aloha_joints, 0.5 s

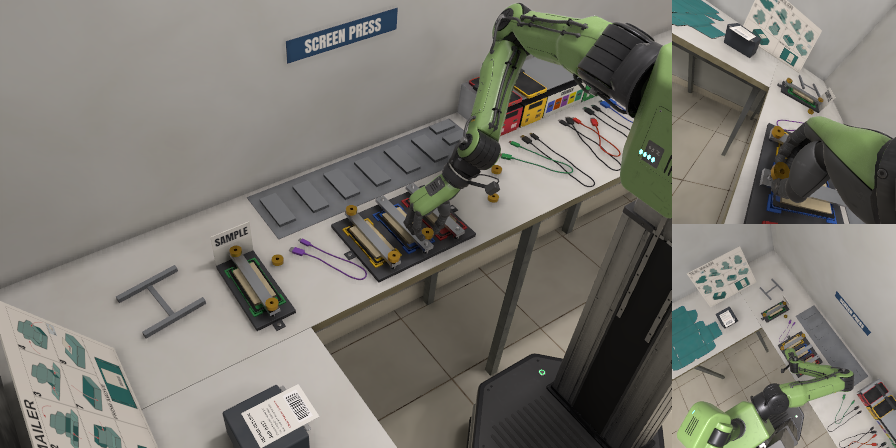R joints -51 66 128 -49 78, 281 -355 74, -2 0 -100, 96 -26 -2, 20, tips 15 28 124, 24 62 126, 6 63 125, -10 43 55. Torso joints 787. Base. Camera 994 439 1128, -37 -61 -70, -86 52 -1
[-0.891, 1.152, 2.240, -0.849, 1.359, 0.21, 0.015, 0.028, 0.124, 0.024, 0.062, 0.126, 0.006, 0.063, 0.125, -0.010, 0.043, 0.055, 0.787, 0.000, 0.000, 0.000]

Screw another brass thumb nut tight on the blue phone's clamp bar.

[-0.891, 1.152, 2.240, -0.848, 1.359, 0.05, 0.017, 0.040, 0.121, 0.023, 0.056, 0.124, 0.006, 0.059, 0.123, -0.010, 0.043, 0.056, 0.782, 0.000, 0.000, 0.000]
